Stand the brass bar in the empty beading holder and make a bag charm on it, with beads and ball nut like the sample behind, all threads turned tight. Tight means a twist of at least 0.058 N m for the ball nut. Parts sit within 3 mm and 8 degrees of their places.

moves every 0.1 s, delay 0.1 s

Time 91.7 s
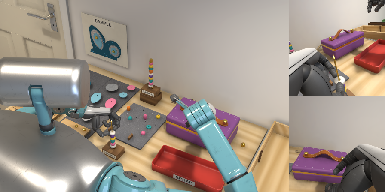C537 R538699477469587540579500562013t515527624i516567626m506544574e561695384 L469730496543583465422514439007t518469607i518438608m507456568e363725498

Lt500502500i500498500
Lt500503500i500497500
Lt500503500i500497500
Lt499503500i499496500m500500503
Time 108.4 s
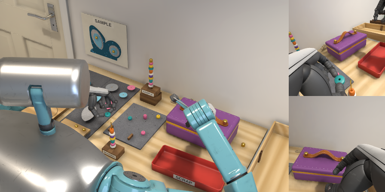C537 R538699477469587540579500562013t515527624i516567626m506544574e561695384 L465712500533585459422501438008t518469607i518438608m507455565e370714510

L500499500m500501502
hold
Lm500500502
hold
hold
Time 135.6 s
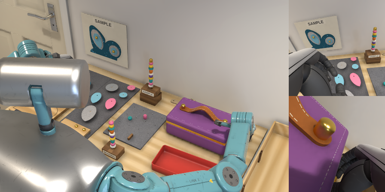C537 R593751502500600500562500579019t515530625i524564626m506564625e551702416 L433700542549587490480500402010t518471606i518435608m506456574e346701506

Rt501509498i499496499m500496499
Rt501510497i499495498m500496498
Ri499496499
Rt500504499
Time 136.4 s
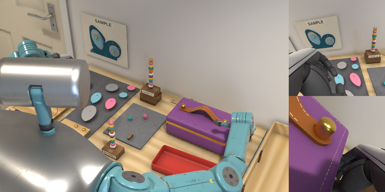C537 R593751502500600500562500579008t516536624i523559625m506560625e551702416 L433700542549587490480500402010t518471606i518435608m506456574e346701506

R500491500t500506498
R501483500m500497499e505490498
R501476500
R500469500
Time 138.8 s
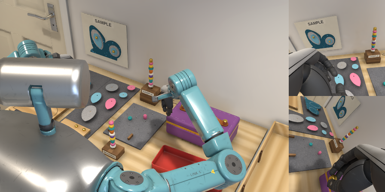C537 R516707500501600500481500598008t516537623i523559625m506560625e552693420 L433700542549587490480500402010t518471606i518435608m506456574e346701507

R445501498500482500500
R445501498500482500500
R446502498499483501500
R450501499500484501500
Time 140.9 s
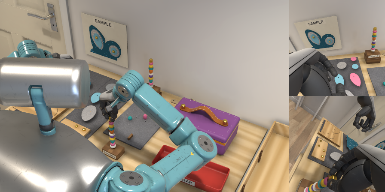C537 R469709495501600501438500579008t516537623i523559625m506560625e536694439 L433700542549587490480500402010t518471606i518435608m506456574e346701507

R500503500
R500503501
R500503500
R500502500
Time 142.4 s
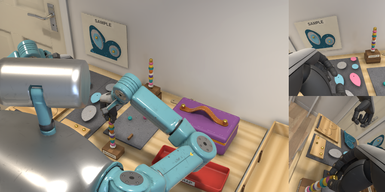C537 R469711495502600501448500586007t515537623i523559624m506560625e535695439 L433700542549587490480500402010t518471606i518435608m506456574e346701507

R498500499500547500500e495453516
R499500499500548500500e488441519
R500500500500549500500e478440520
R500500501500549500500e469442518
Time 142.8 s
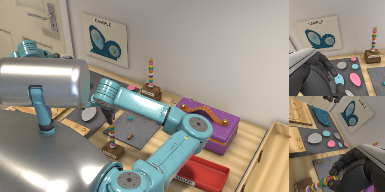C537 R468711494502600499511500599007t515537623i523559624m506560625e532679446 L433700542549587490480500402010t518471606i518435608m506456574e346701506

R499500501500549500500e461445515
R499500501501549500500e458456512
R500500500501549500500e459472510
R500500500500548500500e464488509
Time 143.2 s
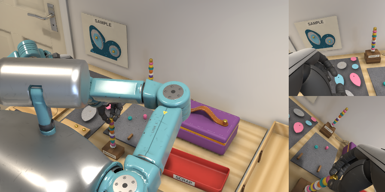C537 R468711494502600498574500568007t515537623i523559624m506560625e517657452 L433700542549587490480500402010t518471606i518435608m506456574e346701506

R499500501500548500500
R499500501500548500500t501504499i500498500m500496498e469500507
R499500500500548500500e470492503
R499500500501546500500e472489501
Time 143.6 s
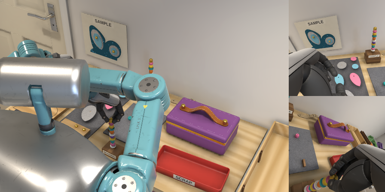C537 R468711495500600497600500503007t515537623i523559624m506560625e502654456 L433700542549587490480500402010t518471606i518435608m506456574e346700506

R499500501501536500500e478493501
R500500501500525500500m499497499
R500500500500513500500t500501500i500499500m500499500
Rt500499500i500501500m500501500e498499500
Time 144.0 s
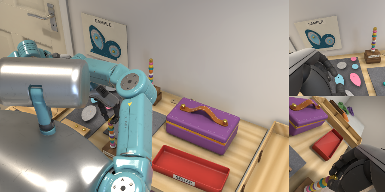C537 R468711495499600498587500450007t515537623i524558625m506560624e493652457 L433700542549587490480500402010t518471606i518435608m506456574e346700506

R500500500i500502500m501502500
Rt500498500i500503500m500502500
Ri500502500
hold
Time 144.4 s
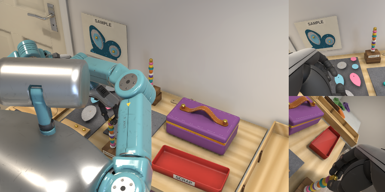C537 R468711495499600498585500447011t515535623i524560625m507562625e492651456 L433700542549587490480500402010t518471606i518435608m506456574e346701506

Rt500498500i500501500
Rt500497500i500502500m500501500
hold
Rt500498501
R500500500500499500500
R501500501501492500500
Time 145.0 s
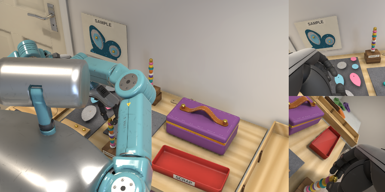C537 R468711495499600498585500447016t515531624i524563625m506563625e492651456 L433700542549587490480500402010t518471606i518435608m506456574e346701506

R501501501502483500500e510500499 Le500501500
R501501500501467500500e519501499 Le500501500
R500500500501453500500
R500499500500446500500
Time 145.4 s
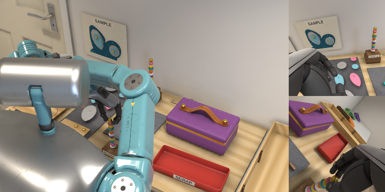C537 R468711495500600499596500472017t515531624i524563625m506563625e496651456 L433700542549587490480500402010t518471606i518435608m506456574e346701506

R500499499500445500500e536497492
R500500499500445500500 Le498498500
R501501500500445500500e544504486 Le499497500
R500500499500445500500
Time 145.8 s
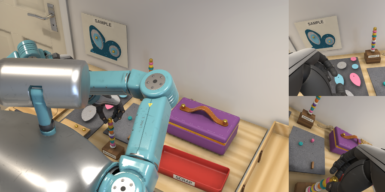C537 R468711495500600500587500550017t515531624i524563625m506563625e511649452 L433700542549587490480500402010t518471606i518435608m506456574e346701507

R500500499500445500500e550514479
R501500499500445500500
R502500499499446500500
R501501500499447500500e536514475
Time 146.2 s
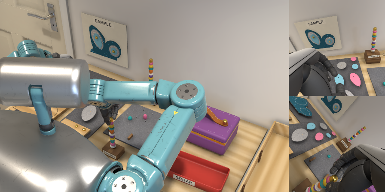C537 R468711495500600500523500597017t515531624i524563625m506563625e531654444 L433700542549587490480500402010t518471606i518435608m506456574e346700506

R501501501500449500500
R501500501500452501500
R501499501500454501500
R501500501500455500500
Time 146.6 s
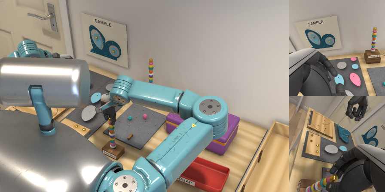C537 R469711495501600500450500587017t515531624i524563625m506563625e543660435 L433700542549587490480500402010t518471606i518435608m506456574e346700506

R501501501500455500500e496519508
R500501501500453500500
R500500501500450500500
R500500501500446500500e470514527
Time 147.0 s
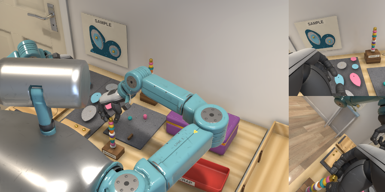C537 R469711495500600500407500538017t515531624i524563625m506563625e542668437 L433700542549587490480500402010t518471606i518435608m506456574e346700507

R499500501500444500500
R499500500501444500500
R499501500501444499500e450489527
R499501500500446499500e447477523
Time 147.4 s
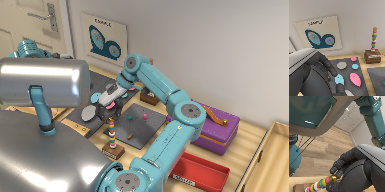C537 R469711495499600500408499460017t515531624i524563625m506563625e526673450 L433700542549587490480500402010t518471606i518435608m506456574e346700507

R500499501500458499500
R500499501501472499500
R501500500501485498500
hold
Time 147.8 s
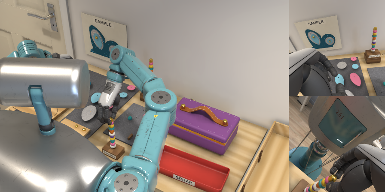C537 R468711496499600500449499414017t515531624i524563625m506563625e509668457 L433700542549587490480500402010t518471606i518435608m506456574e346700507

hold
Rt500503500i500499501m500499501
R500500500500500500500t500505500i500496501m500496501
R500500500i500496500
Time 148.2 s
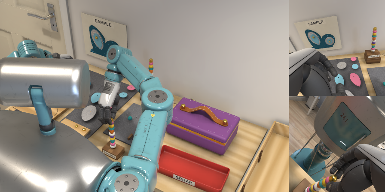C537 R469711495500600500453500412016t515532625i524563626m506563625e507667457 L433700542549587490480500402010t518471606i518435608m506456574e346700507

Rt501504499i500498499m500498499
R500500500500501500500t501508498i500496498m500497498
R500500500500507500500t500501500i500498500m500498500
R500500500500516500500t500501500i500499500m500498500e516498495
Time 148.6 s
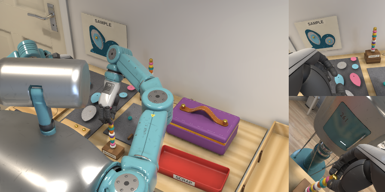C537 R469711495500600500452500412008t515537624i524559625m506559625e507668457 L433700542549587490480500402010t518471606i518435608m506456574e346700507

R501501500500531500500t501505498i499497499m500497499
R501500500500545500500t501510497i499496499m500496498
R501500499500553501500t501508497i499497499e552498475
R501500499500555501500t501508498i499496499
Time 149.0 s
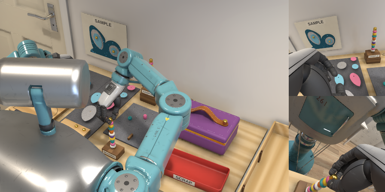C537 R469711496501600500415501447006t515537624i524559625m507558625e520668453 L433700542549587490480500402010t518471606i518435608m506456574e346700506

R500500499500554500500
R500500499500553500500e535478468
R500500499501551501500t501507498i499497499
R500500499501548501500t501505498i500498499m500498499e512459476
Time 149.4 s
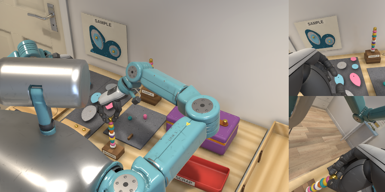C537 R469711495501600500403501523006t515537624i524559625m507558625e538662440 L433700542549587490480500402010t518471606i518435608m506456574e346700506

R499499499500543501500t501504498e497450482
R499499500500538501500
R499499500500534501500t501506498
R500500499500534501500t501510497i499496499m499496498e476462495
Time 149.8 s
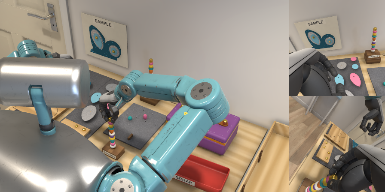C537 R469711495501600500433500574007t515536624i524559625m507558625e538643432 L433700542549587490480500402010t518471606i518435608m506456574e346700506

R500500500500535500500e483479500
R499500500500536500500e491500508
R499500501500540500500i499495498m500496498e488504514
R499499501500546500500
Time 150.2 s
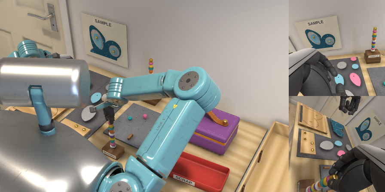C537 R469711495500600500479500598006t515538623i524559625m506558625e531634432 L433700542549587490480500402010t518471606i518435608m506456574e346700506

R498499500500551500500e459488519
R498499500501554500500
R499500501501555500500e463511526
R499500501500554500500e476535532
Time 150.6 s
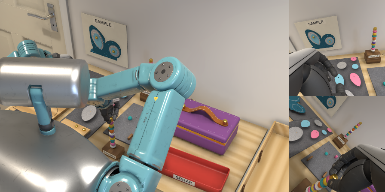C537 R468711495500600500551499586006t515538624i524558625m506558624e516631440 L433700542549587490480500402010t518471606i518435608m506456574e346700506

R500501501500554501500e483550533
R500501500500554500500e478544527
R500501499499549499500
R500500499499536499500
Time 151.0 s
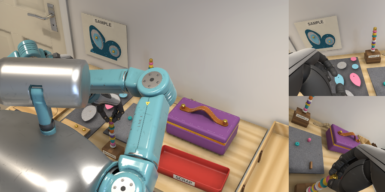C537 R468711495500600500597500525005t515538623i524558625m506558624e507648453 L433700542549587490480500402010t518471606i518435608m506456574e346700506

R500500500500522500500t501505498i499497499m500498499
R501500500500510500500t500501500i500499500m500499500
Rt500499500i500501500m500501500
Rt500499500i500502500m500502500
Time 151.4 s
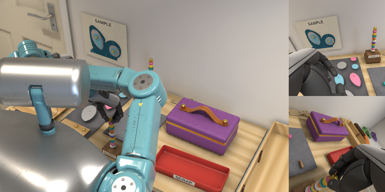C537 R468711495500600500600500496007t515536624i524559625m506559625e500652456 L433700542549587490480500402010t518471606i518435608m506456574e346700506

Rt500498500i500503500m500502500
Rm500502500
Rm500502500
Rt500497500
Ri500501500
Rt500497500m500501500
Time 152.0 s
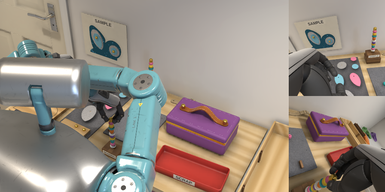C537 R468711495500600500600500496013t515534624i524562625m506562625e500652456 L433700542549587490480500402010t518471606i518435608m506456574e346700506

hold
hold
Rm500501501
R500500500500497500500
R500500500500490500500i500501500
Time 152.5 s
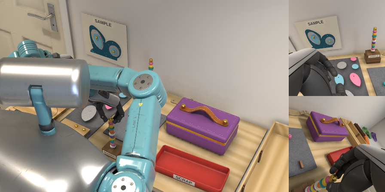C537 R468711495500600500600500497017t514531624i524562625m506563625e501652456 L433700542549587490480500402010t518471606i518435608m506456574e346700506

R500500500500478500500
R500500500500463500500e521488491
R500500499500452500500e534494489
R500500499500447500500e543504487 Le501501500
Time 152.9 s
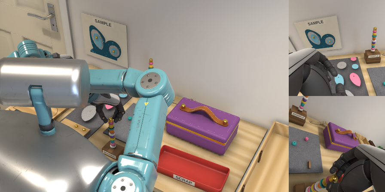C537 R468711495500600500593500537017t515531624i524563625m506564626e506649454 L433700542549587490480500402010t518471606i518435608m506456574e346700506

R501500499500446501500
R501500499500446501500
R501501499500447500500e545508476
R501500500500447500500
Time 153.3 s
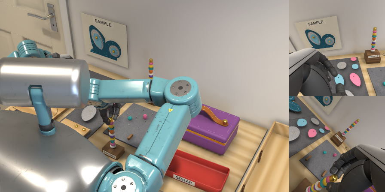C537 R468711495500600500538500592017t515531624i524563625m506564626e524651447 L433700542549587490480500402010t518471606i518435608m506456574e346701506

R501500500499447500500
R501500501500449500500e530514478
R501500501500451500500
R501500501500453500500
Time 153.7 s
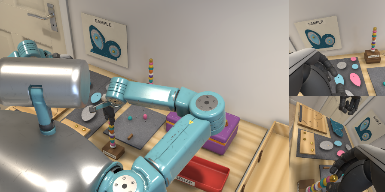C537 R469711495501600500464500593017t515531624i524563625m506564626e540656437 L433700542549587490480500402010t518471606i518435608m506456574e346700506

R501500501500455501500
R501500501500455501500e500521505
R500500501500455500500
R500500501500453499500
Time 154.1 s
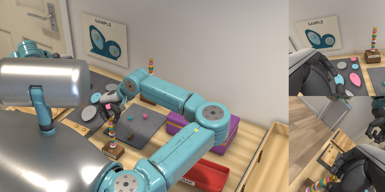C537 R469711495500600500414500551017t515531624i524563625m506564626e543664435 L433700542549587490480500402010t518471606i518435608m506456574e346701506

R500501501500450499500e475518524
R500501501500447500500
R499500501500446500500
R499501500500446500500e453497530
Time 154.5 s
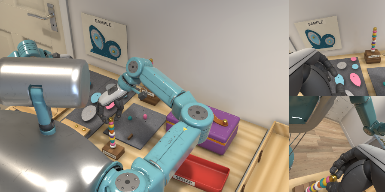C537 R469711495500600500402500480017t515531624i524563625m506564626e534672445 L433700542549587490480500402010t518471606i518435608m506456574e346700506

R499501500501445499500e449483526
R500500501501451499500e451480520
R500499500500464499500e462483512
R500500500500478499500
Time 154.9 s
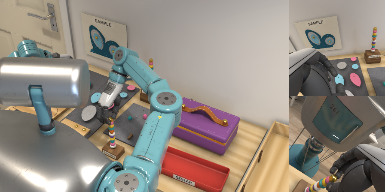C537 R468711495499600500441499419017t515531624i524563625m506564626e514668455 L433700542549587490480500402010t518471606i518435608m506456574e346700506

R501500501501490499500
R501500501501497499500
R500500500
Rt501503501i500497501m500495500
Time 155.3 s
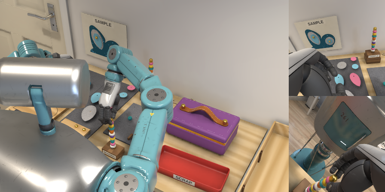C537 R469711495500600500453500412017t515531624i524563625m506564626e507666457 L433700542549587490480500402010t518471606i518435608m506456574e346700506

Rm500494500
Rt500504500i500495500
Rt500503499i499497499m500498499
R500500500500503500500t501508498i499496499m500496498
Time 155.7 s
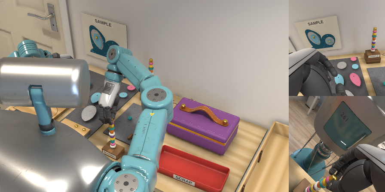C537 R469711495500600500453500412010t515534625i524560626m506559626e507666457 L433700542549587490480500402010t518471606i518435608m506456574e346700506

R500500500500510500500i499497499
R501500500500522500500t500505499m500497499
R501500500500537500500t500505499i499496499m500497499e538498486
R501500499500548500500t501506498
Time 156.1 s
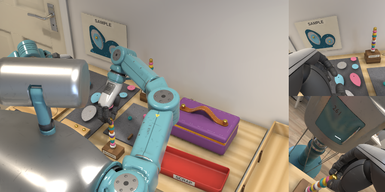C537 R469711496500600500434501425007t515536624i524559625m506558625e512666456 L433700542549587490480500402010t518471606i518435608m506456574e346700506

R501500499500553501500m500496499e552493471
R500499499500554501500m500497499
R500499499500555501500
R500500499500553501500t501505499i500498499m500498499e529474470
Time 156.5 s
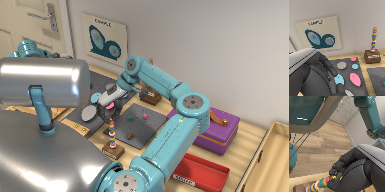C537 R469711495501600500400501492007t515536624i523558625m507557625e532663445 L433700542549587490480500402010t518471606i518435608m506456574e346700506

R500500499500549501500t501504499
R500499499501546500500e502452478
R499499500501540500500t501504499
R498500499500535501500e474443488
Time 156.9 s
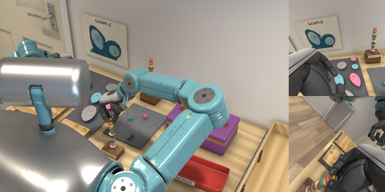C537 R469711495501600500419501559007t515536624i524558625m507557625e539649434 L433700542549587490480500402010t518471606i518435608m506456574e346700506

R498500500500532501500e457439491
R500499500500531500500e452446491
R500500499499530500500e464468495
R500500499499530501500e485491501
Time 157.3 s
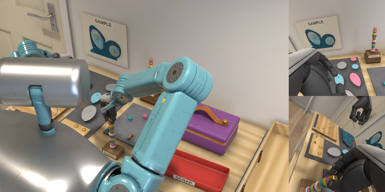C537 R469711495501600500454500589007t515536624i524558625m507557625e524625430 L433700542549587490480500402010t518471606i518435608m506456574e346700506

R500500501500531501500e499505507
R499500501501538500500e500514515
R499499501501547500500
R499499501500553500500e468504521
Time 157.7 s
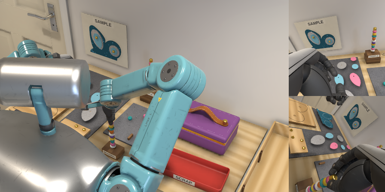C537 R469711495500600500504500600007t515536624i524558625m507557625e520625433 L433700542549587490480500402010t518471606i518435608m506456574e346701506

R499499501500554500500e471515527
R499500500500554500500e481534534
R499501500500554500500e486545535
R499501500500554500500e484551533
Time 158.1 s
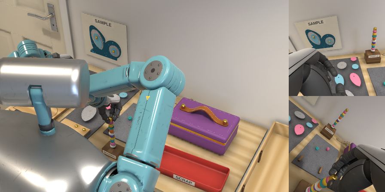C537 R468711495500600500574500568007t515535624i524558625m507557625e510632444 L433700542549587490480500402010t518471606i518435608m506456574e346700506

R500501500500554500500e481547527
R501501499499543500500
R500500499499529499500t502504499
R500500500500515499500t501502500i500499500m500499500
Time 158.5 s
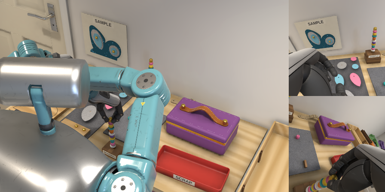C537 R468711495499600500600501505007t515535624i524558625m507557625e503650455 L433700542549587490480500402010t518471606i518435608m506456574e346700506

Rt500499500i500501500m500501500
R501500500500501500500
Rt500498500i500502500m500502500
Rt500498500i500503500m500503500
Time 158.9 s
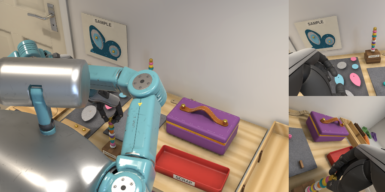C537 R468711495500600500600500496010t515534624i524559625m507559625e500651455 L433700542549587490480500402010t518471606i518435608m506456574e346700506

Rt500497500i500503500m500504500
Rm500504500
Rt500498500
Ri500501500
hold
